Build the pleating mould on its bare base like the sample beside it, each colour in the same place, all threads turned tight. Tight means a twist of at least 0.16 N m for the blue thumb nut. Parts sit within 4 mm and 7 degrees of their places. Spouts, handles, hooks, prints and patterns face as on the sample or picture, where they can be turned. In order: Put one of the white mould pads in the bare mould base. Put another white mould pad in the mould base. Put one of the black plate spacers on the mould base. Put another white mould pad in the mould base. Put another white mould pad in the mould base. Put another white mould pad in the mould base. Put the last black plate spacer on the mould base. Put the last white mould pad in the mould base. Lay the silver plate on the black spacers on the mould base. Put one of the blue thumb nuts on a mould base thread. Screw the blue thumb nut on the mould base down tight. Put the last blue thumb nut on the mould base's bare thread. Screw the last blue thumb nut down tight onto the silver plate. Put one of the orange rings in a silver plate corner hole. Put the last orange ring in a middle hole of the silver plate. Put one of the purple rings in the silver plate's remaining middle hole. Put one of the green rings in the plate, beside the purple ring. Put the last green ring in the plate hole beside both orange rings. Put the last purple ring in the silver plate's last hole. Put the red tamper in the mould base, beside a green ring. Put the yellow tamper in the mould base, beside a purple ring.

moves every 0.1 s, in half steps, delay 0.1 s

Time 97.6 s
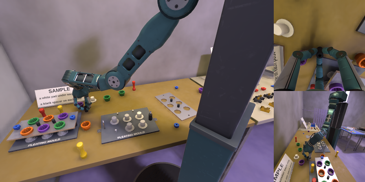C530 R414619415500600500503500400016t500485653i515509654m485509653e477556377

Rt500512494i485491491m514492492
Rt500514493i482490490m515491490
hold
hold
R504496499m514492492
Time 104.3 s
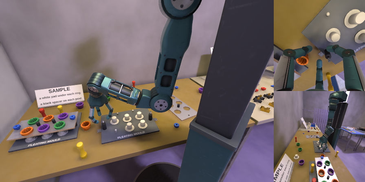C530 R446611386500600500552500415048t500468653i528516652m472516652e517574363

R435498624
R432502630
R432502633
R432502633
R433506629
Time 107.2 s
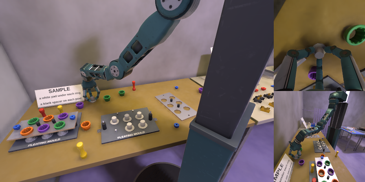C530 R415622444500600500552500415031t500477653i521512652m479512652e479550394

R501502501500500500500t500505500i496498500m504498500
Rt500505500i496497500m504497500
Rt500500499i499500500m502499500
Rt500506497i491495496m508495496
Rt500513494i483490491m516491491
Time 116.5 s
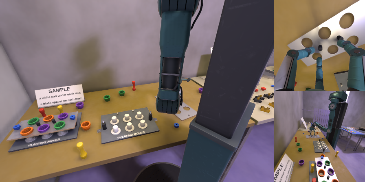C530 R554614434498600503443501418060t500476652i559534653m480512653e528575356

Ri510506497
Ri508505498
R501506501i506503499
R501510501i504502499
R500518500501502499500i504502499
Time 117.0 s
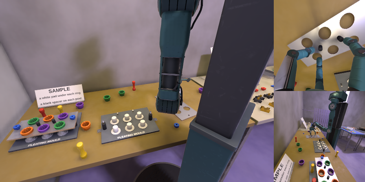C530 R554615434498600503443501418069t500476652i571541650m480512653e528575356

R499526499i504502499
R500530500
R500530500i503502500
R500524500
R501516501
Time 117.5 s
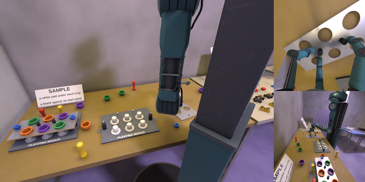C530 R554621434499600503442502419074t500476652i578545649m480512653e527575355

Ri499499502
hold
Ri499499502
Ri502501500
Ri505503497
Ri509505494
R499504501i506503496
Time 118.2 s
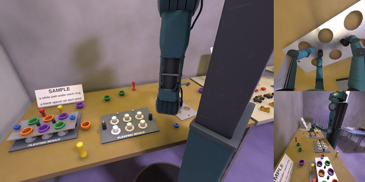C530 R554622434499600503442502419077t500476652i581547648m480512653e527575355

Ri502501499
Ri498499501
hold
Ri498499501
hold
Rt500505500i490494506m505497500
hold
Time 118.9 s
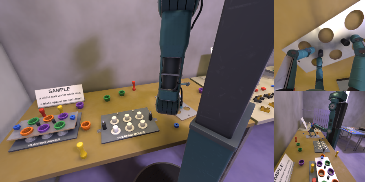C530 R554622434499600503442502419077t500477652i582547647m480511653e527575355

Rt500505500i491495505
Rt500505500i497498501m505497500
Rt500505500m505497500
Rt500505500m505497500
Rt500505500m505497499
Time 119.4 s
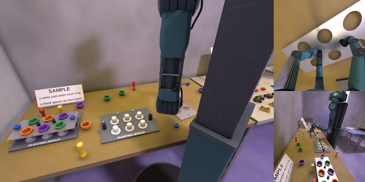C530 R554622434499600503442502419062t500485652i577544650m487507653e527575355

Rt500505500m501500499
Rt500505498i492495504m508496496
Rt500514491i476486507m520489487
Rt500522485i461478508m530483477
Rt500524484i458476506m532482473
Rt500523485m532482474
Ri460477506
hold
Ri460478506
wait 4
Rt500522486i461478506m531482475
hold
hold
R497496500i461479506
R490488501500498500500i461479506
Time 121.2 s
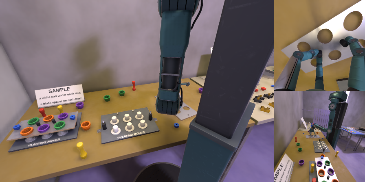C530 R554622434499600503442502419056t500489651i574543651m489506652e527575355

R474468502500492500500i461479506
R456446502500484500500i461479506
R431424501500476500500i462480506
R410418496499468499500i462480506
R394426491499462499500i462480506
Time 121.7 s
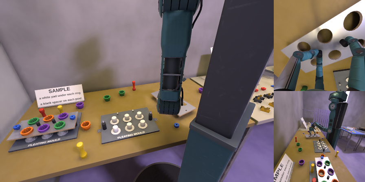C530 R543610434498600504453503412056t500489651i574543651m489506652e529575355

R389444485499458501500i462480506
R389466477499456501500i462480506
R392486468499456501500i462480506
R394496458499454501500i462481506
R397500450499452501500i462481506
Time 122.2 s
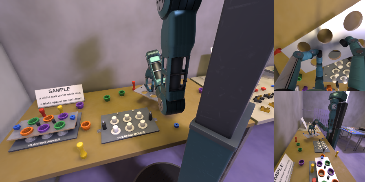C530 R515600429498600503488503401056t500489651i574543651m489506652e532574353

R402500440497452500500t500521487i462481507m531482476
R408502432497452500500i462481507
R416502423499454501500i463481507
R423500416499454501500i463481506
R429500408499454501500i463481507
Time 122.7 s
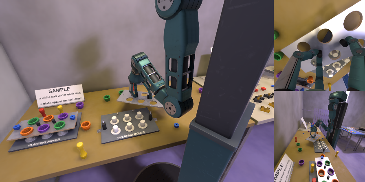C530 R492600412497600501529502404056t500489651i574543651m489506652e539574351

R436500404499456501500i463482507
R445504401499458501500i463482506
R455506403499460499500i463482506
R464512413499466499500i463482506
R473518429497474500500i463482506
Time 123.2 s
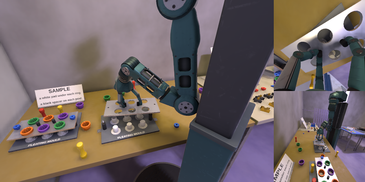C530 R478601390497600501559502420056t500489651i574543651m489506652e546573355

R484518453497484500500t499521487i463482506
R491512473497492500500t499521487i463482506
R496506490500496500500t499521487i463483506
Rt499521487i464483506m530483476
R500500500t499521487i464483506
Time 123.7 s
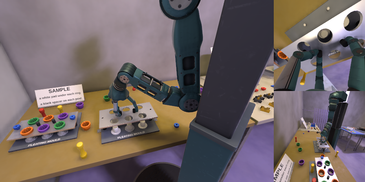C530 R474604379496600499570502428056t500489651i574543651m489506652e549572358

Rt499521487i464483506
Rt499521488i464483507
R500500500500500497500t499521488i464483507
Ri464483506
Rt499521487i464483506
Rt499521487i464484506
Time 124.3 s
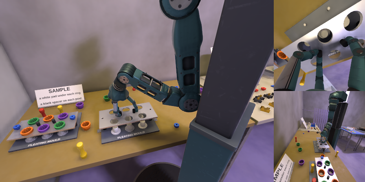C530 R474604379497600499570501429056t500489651i574543651m489506652e549572358

R501498499t499521487i464484506
R503500497t499521487i464484506
R503506497i465484506
R501510499t499521488i465484507
R501510499t499520488i465484507
R501510499t499520488i465484507
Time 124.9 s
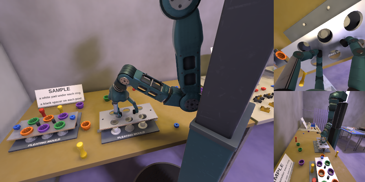C530 R474606379497600499570502429056t500489651i574543651m489506652e550572359

R501512499t499520488i465484507
R500512500t499520488i465485507
R500510500t499520488i465485507
R500510500t499520488i465485507
R500512500t499520488i465485507
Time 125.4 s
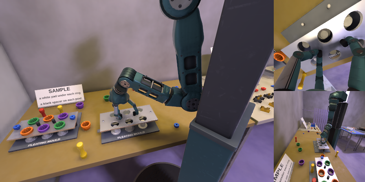C530 R475609379497600499570501429056t500489651i574543651m489506652e551572358

R500512500t499520488i465485507m529483477
R500510500t499520488i465485506
Rt499520488i465485506
R503504500t499520488i465485506
Rt499520488i466485506
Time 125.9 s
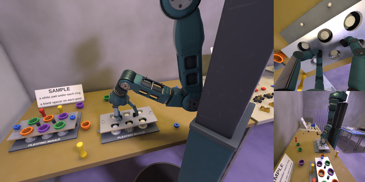C530 R474611379497600499570502429056t500489651i574543650m489506652e552572358

Rt499520488i466486506
Rt500503497i494498502m513493491
Rt500491497i515509491m493504499
Ri516509490
R500502500t500491497i516509490m493504499
R499504499t500485501i513507491m493504499
Rt500483504i508505494m491505501
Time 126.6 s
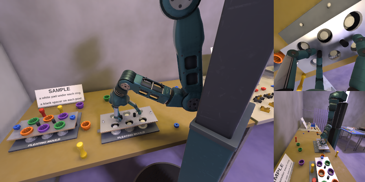C530 R475611379497600499570501429079t500479648i590552641m483510651e552572358

R500504500t500487504i504502497m489506502
Rm487508503
Rt500497502i499499501m486508503
Rt500499501m485509503
Rm484509502
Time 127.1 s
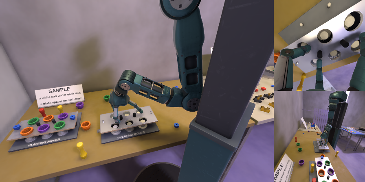C530 R475611379497600499570501429104t500463653i595555637m471517652e552572358

Rt500501499m485509501
Rm499501500
Rm507496499
R500500500t500503500i497498501m503498499
R500494500t500504501i492495505m504498499
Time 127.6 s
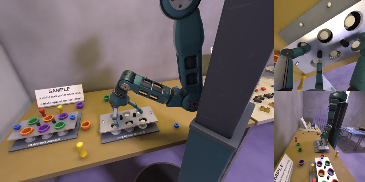C530 R475611379497600499570501429109t500464652i595555638m462522653e552572358

R499486501t500505500i489494507m507496499
R500468503499502501500t500501500i490494507m511494500
R503454506499504501500t500499500i492495506m510494500
R509454522500510500500t500498500i490494507m505497500
R518466540501520499500i490494507m503498500
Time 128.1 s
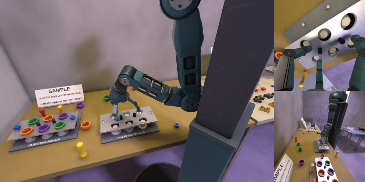C530 R475604379497600499569501427090t500467653i582547646m472516653e549572358

R532484571501536499500i490494505
R545496594501550499500i490494503
R560502613500558497500i491495501
R568502619500560497500i489494500
R575502624501560499500i490494500
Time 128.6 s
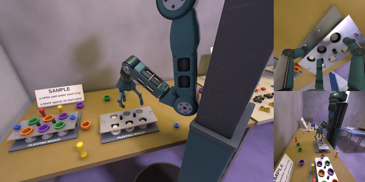C530 R486600401497600500537501407077t500467652i567538653m474515653e541573352

R581504621501558499500i490494500
R585504620501554499500i490494500
R590502616500550497500i490494500
R594502612500544497500i490494500
R599506608503540497500i490494500
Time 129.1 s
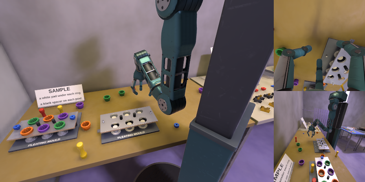C530 R507600431498600500490499401065t500467652i551530652m474515653e529575362

R603512604503536497500i490494500
R606518598500534497500i490494500
R610526594500532497500i490494500
R615532590500530497500i490494500
R618538585501526499500i490494500
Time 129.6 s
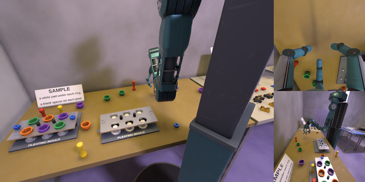C530 R534604456498600500460499408054t500467652i537521653m474515653e529572381

R620542580501524499500t500503499i497498499m503498498
R620542575503522497500t500513496i489493496m514492494
R620540569502522496500t500502500i497498500m499500500
R608536559500518497500t500504499i492495498m505497498
R589530546501514499500t500495502i501500502m492505503
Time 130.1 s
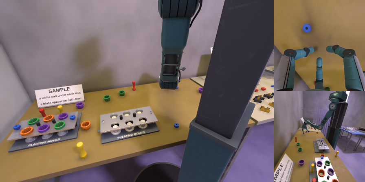C530 R565613475499600499442499418036t500473651i526515651m480512650e540565399

R561522531501508499500
R536514516501504499500
R514508506501502499500
R503504503
R499502501
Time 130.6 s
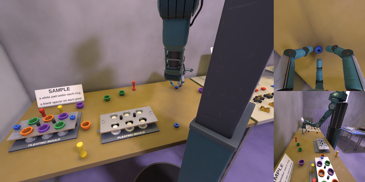C530 R576617480499600500438499422044t500470652i526515652m474515652e544562404

hold
hold
hold
R499514501t500504500i496498500m504498500
R499526501
R499532501t500504500i496498500m504498500
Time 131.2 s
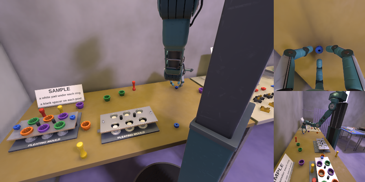C530 R576619481500600500438500422041t500472652i525514652m475515652e544562405

R499530501t500504500i496498500m504498500
R500520500t500504500i496498500m504498500
Rt500504500i496498500m504498500
R500502500t500504500i496498500m504497500
Rt500504500i496498500m504498500
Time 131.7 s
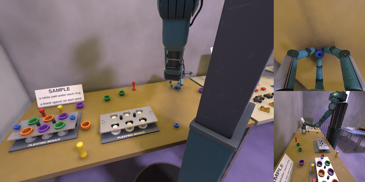C530 R576623481500600500438500422028t500478652i519511652m480511652e544561405

Rt500504500i496498500m504497500
Rt500504500i496497500m504497500
Rt500502499i496498498m504498498
Rt500508496i488493493m512493493
Rt500514492i481489488m519489488
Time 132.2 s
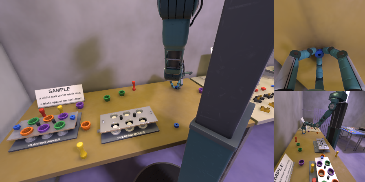C530 R576623481500600500438500422022t500481653i517510653m483510653e544561405

Rt500515492i480489488m520488488
Rt500514493
R497496497
R492486491
R474462478499496499500
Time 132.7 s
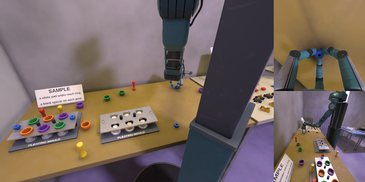C530 R575622480500600500438500422019t500482651i515509652m484509652e543562404

R455438463500492500500
R430422442500488500500
R411420424500484500500
R398438409500480500500
R391462405499476501500
